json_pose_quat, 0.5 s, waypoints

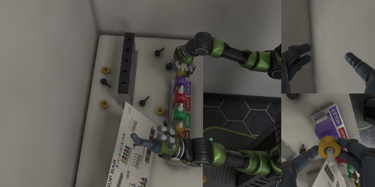R 435 -160 211, -5 15 -99, -99 15 8, 29, tips 0 -23 144, 12 24 147, -12 22 146. L 462 323 691, 45 12 88, 85 23 -47, 63, tips 0 41 146, 12 -40 147, -12 -40 146. Base. Camera 393 579 1548, 13 -39 -91, -96 -29 -1
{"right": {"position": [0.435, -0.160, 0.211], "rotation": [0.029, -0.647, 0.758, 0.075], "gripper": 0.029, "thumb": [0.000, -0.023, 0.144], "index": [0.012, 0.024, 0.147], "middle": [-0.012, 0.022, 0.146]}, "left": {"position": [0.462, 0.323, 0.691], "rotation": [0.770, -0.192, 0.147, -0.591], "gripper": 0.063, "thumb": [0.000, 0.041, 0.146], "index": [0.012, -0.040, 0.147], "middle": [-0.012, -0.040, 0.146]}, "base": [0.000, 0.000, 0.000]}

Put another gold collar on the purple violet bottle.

{"right": {"position": [0.435, -0.160, 0.196], "rotation": [0.030, -0.647, 0.758, 0.075], "gripper": 0.014, "thumb": [0.000, -0.004, 0.137], "index": [0.012, 0.006, 0.141], "middle": [-0.012, 0.007, 0.140]}, "left": {"rotation": [0.770, -0.193, 0.147, -0.591], "middle": [-0.012, -0.039, 0.146]}}
